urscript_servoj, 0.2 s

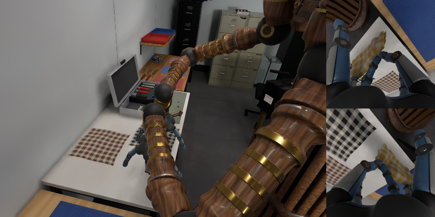R joints 37 63 -109 117 57 -87 -4, 492 -36 971, 0 1 -100, 1 100 1, 0, tips 0 -9 180, 118 0 176, 0 9 180, -116 0 177. L joints 55 55 -108 122 51 -95 -20, 493 136 972, 1 1 -100, 1 100 1, 0, tips 0 9 179, 123 0 175, 0 -10 179, -116 0 177. Torso joints 535. Base. Camera 363 699 1640, 14 -84 -53, -98 -20 6
servoj([0.6439, 1.0977, -1.8943, 2.0393, 1.0013, -1.5164, -0.0748]) # right
rq_move(255) # right
set_thumb([0.000, -0.009, 0.180]) # right
set_index([0.118, 0.000, 0.176]) # right
set_middle([0.000, 0.009, 0.180]) # right
set_ring([-0.116, 0.000, 0.177]) # right
servoj([0.9601, 0.9622, -1.8843, 2.1238, 0.8884, -1.6603, -0.3464]) # left
rq_move(255) # left
set_thumb([0.000, 0.009, 0.179]) # left
set_index([0.123, 0.000, 0.175]) # left
set_middle([0.000, -0.010, 0.179]) # left
set_ring([-0.116, 0.000, 0.177]) # left
set_torso([0.535])
set_base([0.000, 0.000, 0.0000])

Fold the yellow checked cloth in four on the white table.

servoj([0.6425, 1.1001, -1.8891, 2.0411, 1.0082, -1.5218, -0.0743]) # right
set_thumb([0.000, 0.015, 0.164]) # right
set_index([0.118, 0.000, 0.177]) # right
set_middle([0.000, -0.023, 0.157]) # right
servoj([0.9579, 0.9646, -1.8790, 2.1248, 0.8948, -1.6659, -0.3460]) # left
set_thumb([0.000, -0.012, 0.165]) # left
set_index([0.130, 0.000, 0.170]) # left
set_middle([0.000, 0.019, 0.158]) # left
set_ring([-0.115, 0.000, 0.177]) # left
set_base([0.000, 0.000, -0.0001])
